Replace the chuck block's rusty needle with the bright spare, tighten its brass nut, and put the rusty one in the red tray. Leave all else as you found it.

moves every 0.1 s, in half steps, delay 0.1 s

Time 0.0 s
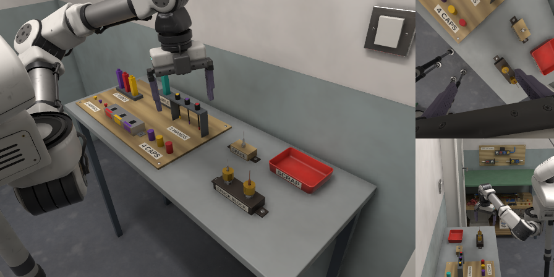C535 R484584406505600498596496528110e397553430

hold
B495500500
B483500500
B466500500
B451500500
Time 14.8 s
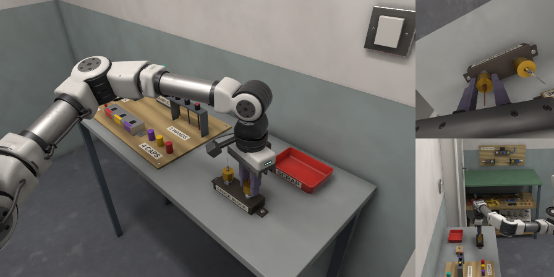C535 R519630381501600501439500579026e433570412

R497500500499378501500e498484496
R497500500499378501500
R497500500499380501500
R497500500499390501500
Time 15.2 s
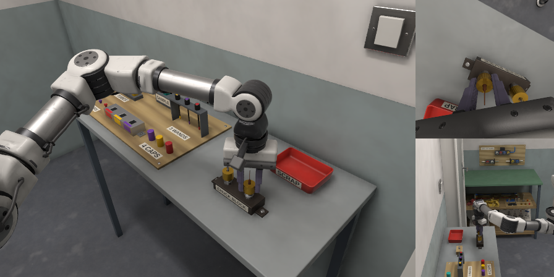C535 R519629381501600501402501518026e432566411

R499500499499406501510
R499500499499440501500
hold
hold
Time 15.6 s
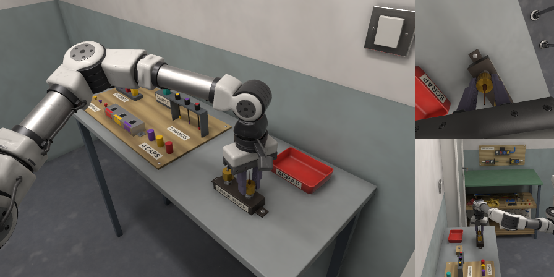C535 R519629381501600501411501454026e432561409

hold
R501500501
R501500501500506500500
R500500500500536500500
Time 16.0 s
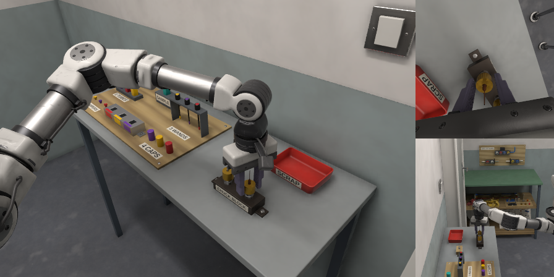C535 R519629381500600500411500454036e432561409

R500500500500570500500
R500500500500598500500
R500502500499612499500
R500500500499618499500
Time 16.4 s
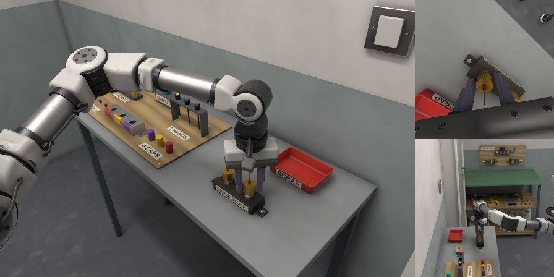C535 R519629381500600500400500504036e432564410

R500500500500620500500
R500500500500620500500
R500500500500620500500
R499500501499620499500
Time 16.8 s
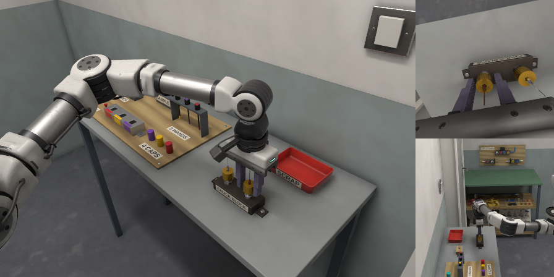C535 R519630381500600500436500577036e433569412

R500500500499620499500
R500500500499620499500
R501500499500620500500
R500500500501620499500
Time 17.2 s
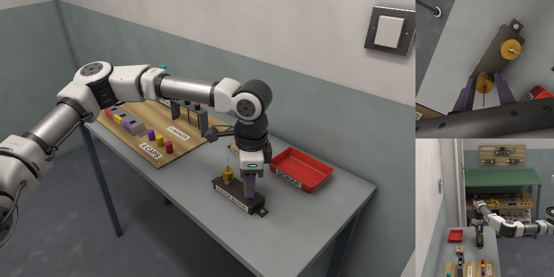C535 R518630381500600500504500600036e433573413

R500500500499620499500
R499500501499620499500
R500500500500620500500
R500502500500620500500
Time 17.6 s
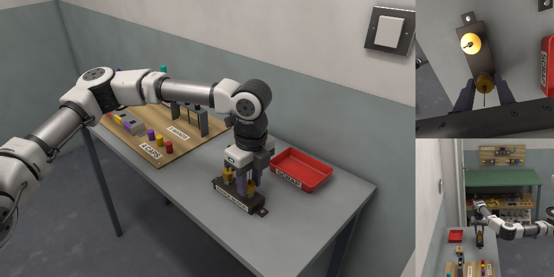C535 R519629381500600500577500564036e433577413

R500500500500620500500
R500500500499620499500
R500500500499620499500
R500500500500620500500
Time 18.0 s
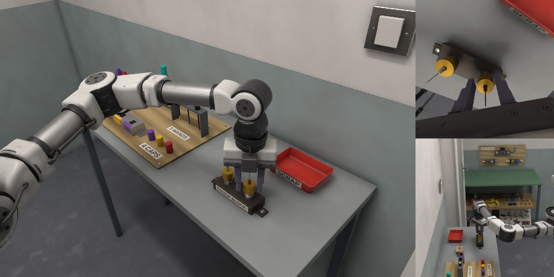C535 R518629381500600500597500476036e434580414

R500500500500620500500
R500500500500620500500
R500500500499618499500
R500500500499608499500
